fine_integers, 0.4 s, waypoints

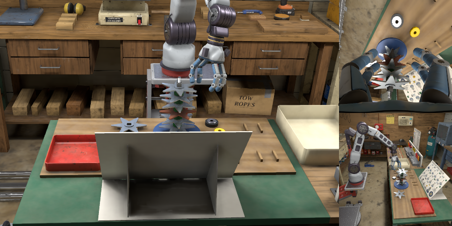R 755 56 196, 17 -19 -97, 78 63 1, 78, tips 19 -47 146, 18 47 146, -18 47 146, -18 -47 146. Base. Camera 2215 -193 844, -88 7 -47, 7 100 3
75497,5593,19622,12563,26188,-1456,7761,1868,-4655,14630,1842,4707,14610,-1842,4685,14643,-1842,-4707,14615,0,0,0

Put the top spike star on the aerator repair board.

78678,-1107,24845,12802,22813,-3706,7803,1867,-4671,14629,1842,4741,14609,-1842,4655,14636,-1842,-4740,14615,-2,-2,0
